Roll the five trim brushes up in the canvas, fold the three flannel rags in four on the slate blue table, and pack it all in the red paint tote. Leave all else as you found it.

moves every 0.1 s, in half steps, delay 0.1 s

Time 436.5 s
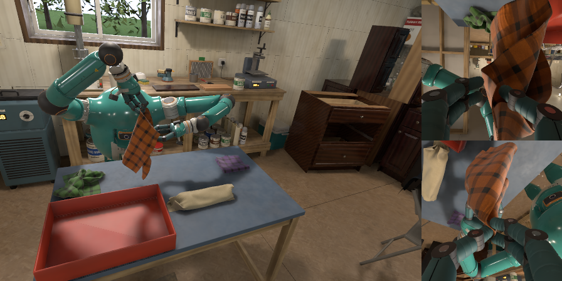C528 R442586463528588538414506550000t500493644i512506646m488506645e368582448 L450619474411518457543500410019t500518644i512482646m488481646e534602565

Lt500501500i500500501m500500501
Lt500501501i500499501m500500501
Lt500494498i500505498m500505498
Lt500498501i500503500m500503500
Lt500494498i500507498m500507498
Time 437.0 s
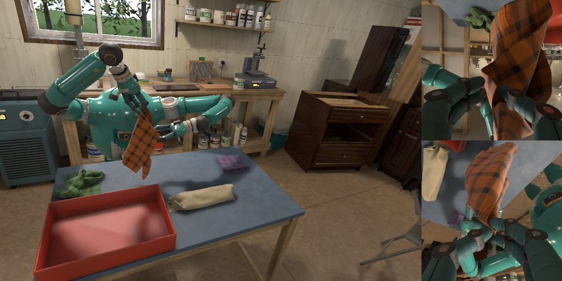C528 R442586463528588538414506550000t500493644i512506646m488506645e368582448 L450619474411518457543500410015t500516644i512484646m488484646e534602565

Lt500502501i500499501m500499501
Lt500501501i500499501m500499501
Li500498501m500499501
Lt500494498i500505498m500505498
Lt500499500i500501500m500502500
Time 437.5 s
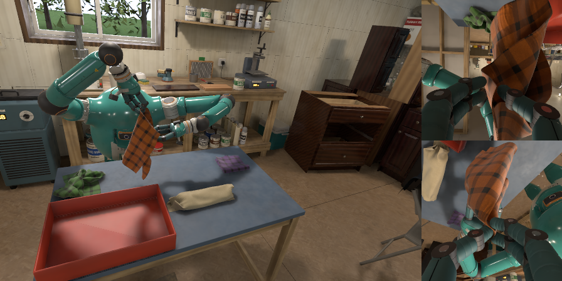C528 R442586463528588538414506550000t500493644i512506646m488506645e368582448 L450619474411518457543500410014t500516645i512485647m488485647e534602565

Lt500493497i500506498m500506498
Lt500499501i500502501m500502501
Lt500497499i500502499m500502499
Lt500503502i500498501m500499501
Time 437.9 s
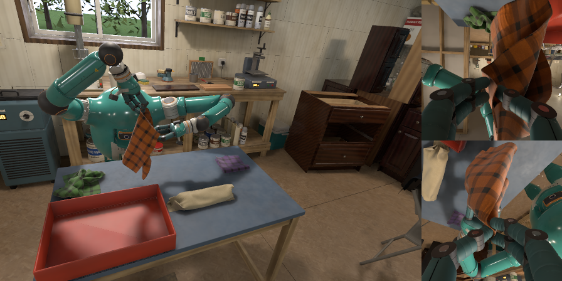C528 R442586463528588538414506550000t500493644i512506646m488506645e368582448 L450619474411518457543500410005t500512645i512489646m488490646e534602565

Lt500498499i500502499m500502499
Lt500502501i500498501m500499501
Lt500497499i500502499m500502499
Lt500491496i500507497m500507497
Lt500485493i500512495m500512495
Lt500500502i500501502m500501502
Lt500506503i500495502m500496502
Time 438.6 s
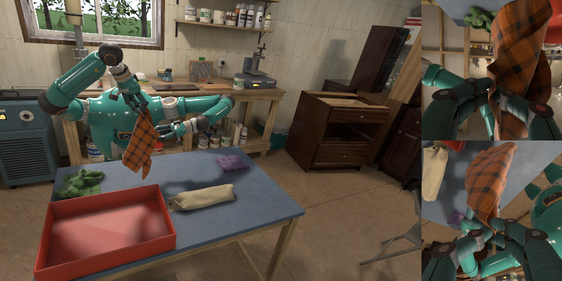C528 R442586463528588538414506550000t500493644i512506646m488506645e368582448 L450619474411518457543500410000t500506642i512493644m488493644e534602565

Lt500496498i500503499m500504498
Lt500485492i500512494m500512494
Lt500479489i500517493m500516493
Li500514494
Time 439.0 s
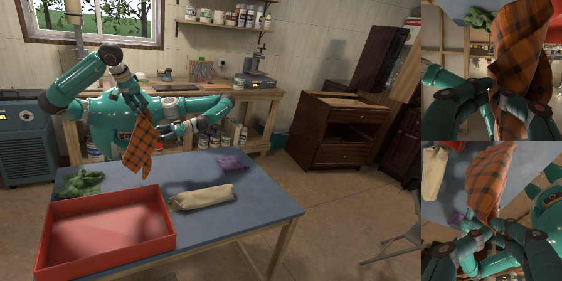C528 R442586463528588538414506550000t500493644i512506646m488506645e368582448 L450619474411518457543500410000t500505643i512494644m488494645e534602565

hold
hold
hold
hold
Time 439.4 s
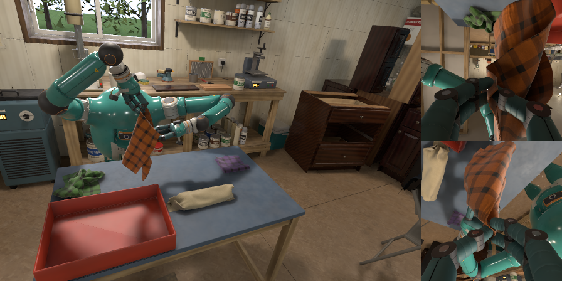C528 R442586463528588538414506550000t500493644i512506646m488506645e368582448 L450619474411518457543500410000t500505643i512494645m488494645e534602565

hold
hold
hold
hold
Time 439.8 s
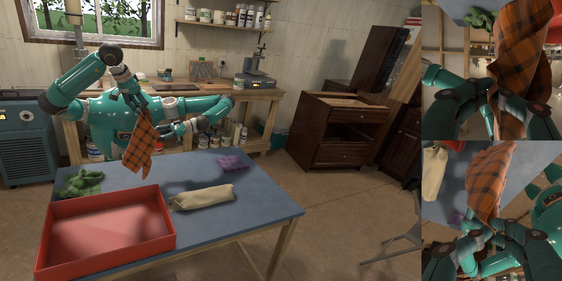C528 R442586463528588538414506550000t500493644i512506646m488506645e368582448 L450619474411518457543500410000t500505643i512494645m488494645e534602565

hold
hold
hold
hold
hold
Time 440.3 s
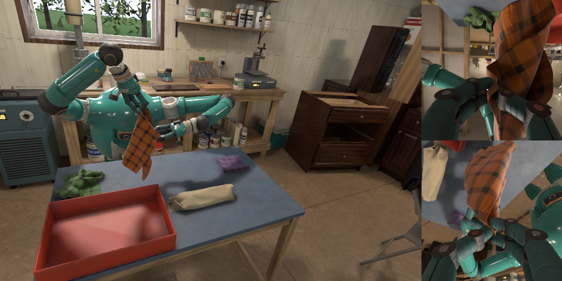C528 R442586463528588538414506550000t500493644i512506646m488506645e368582448 L450619474411518457543500410000t500505643i512494645m488494645e534602565

hold
hold
R499498507501502498500 L504496511501500496500
R498500519501506496500 L508492522503498487500
R495500532502510494500 L516486535506498479500
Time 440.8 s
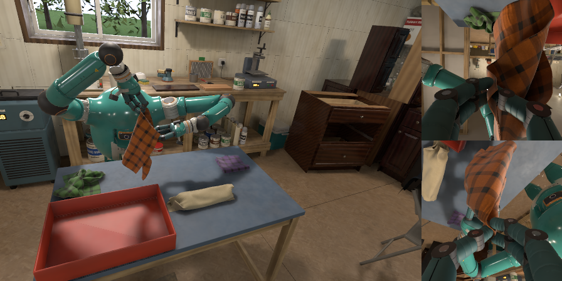C528 R442586464528588538414506551000t500493644i512506646m488506645e368582448 L450619475411519458543500410000t500505643i512494645m488494645e534601566

R493502541503512492500 L518480545508498473500
R495504542505514491500 L520478549508496471500m500515493
R495502542503514490500 L520480549508496471500
R495504542502512491500e468500495 L520480549510496472500
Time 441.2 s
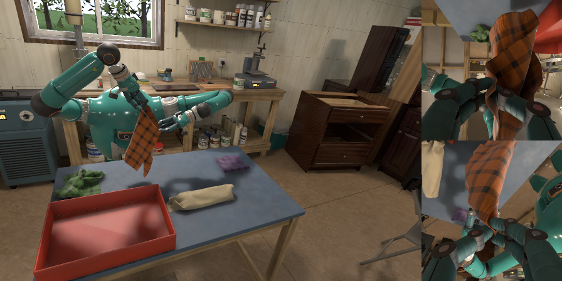C528 R441587473538585537420510559000t500493644i512506646m488506645e361584445 L454615486419539457545495411000t500504643i512494645m488494645e532596580

R495504542503512492500 L520478549510498472500
R494504543505514491500 L523478549510498472500
R495506542505514491500 L521478547510496472500
R495506542502512491500 L520476546508496471500
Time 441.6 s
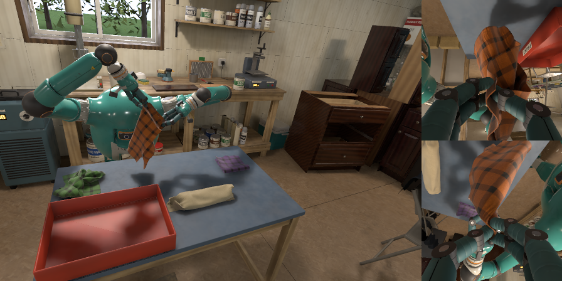C528 R440588482547581534427514567000t500493644i512506646m488505645e355584444 L459611496430558458546492412000t500504643i512495645m488495645e529595587

R495506542502512491500 L518476548508498471500
R495508542505512491500 L517474546510498472500
R495510542505512491500 L515474545510498472500
R495510542503514492500e479490504 L512474543510498472500
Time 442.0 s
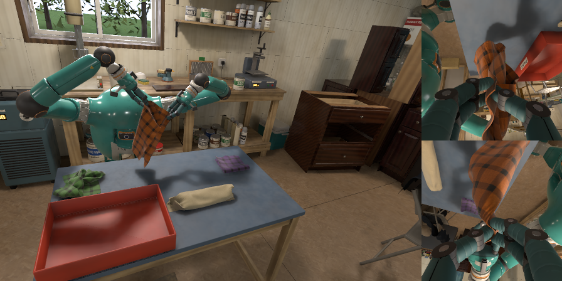C528 R439589491555577531435517574000t500493644i512506646m488505645e351585444 L463607507445574461546488412000t500504643i512495645m488494646e529594588

R495508542502514491500e478486505 L512474543510498472500
R495508542503512490500e482488506 L511474541510496472500
R495510542505512491500 L506476541510496472500
R495512542503512492500 L503476541510498472500
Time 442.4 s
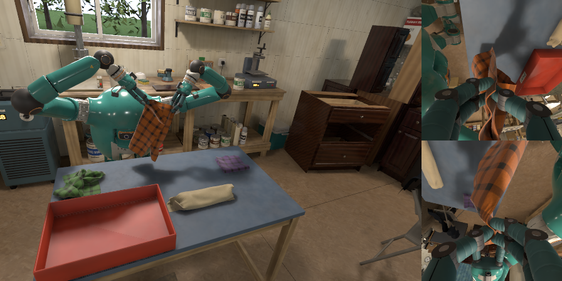C528 R438591500563573527444519580000t500493644i512506646m488505645e347582445 L466602516463586465546484412000t500504643i512495645m488494646e529590581

R495512542502512491500 L503478541508498473500
R495514542502514491500 L502480540508498473500
R495512539503512492500 L499480537510498472500
R495510532503510492500 L499484530509498476500
